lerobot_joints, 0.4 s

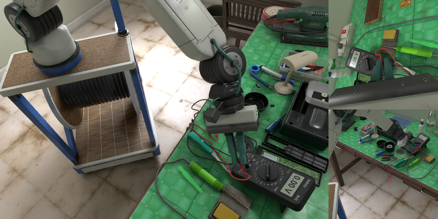R joints -48 43 92 -70 32 138, 823 461 81, 68 1 -73, -39 -84 -37, 8. Camera 1026 284 582, -62 5 -78, 21 97 -10
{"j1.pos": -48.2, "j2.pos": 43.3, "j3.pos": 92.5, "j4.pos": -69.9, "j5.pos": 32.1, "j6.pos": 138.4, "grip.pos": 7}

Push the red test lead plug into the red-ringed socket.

{"j1.pos": -48.2, "j2.pos": 43.3, "j3.pos": 92.5, "j4.pos": -69.8, "j5.pos": 32.1, "j6.pos": 138.3, "grip.pos": 0}
